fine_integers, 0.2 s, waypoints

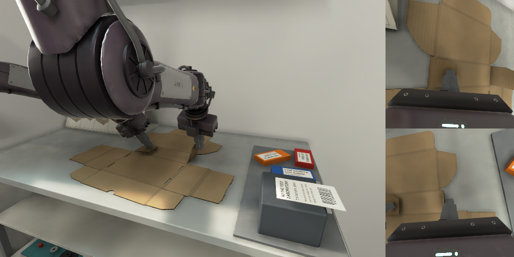R 575 -143 842, 38 8 -92, 3 -100 -8, 0. L 569 63 804, 40 -33 -86, 3 -93 37, 0. Base. Camera -5 -414 1123, 84 43 -33, 46 -89 0
57472,-14290,84163,-30011,-218,-5894,0,56897,6252,80402,27161,1553,5556,0,0,0,0

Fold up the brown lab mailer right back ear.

57467,-11339,84533,-29037,86,-5601,138,56759,6181,79594,27192,1557,5437,0,1,7,2
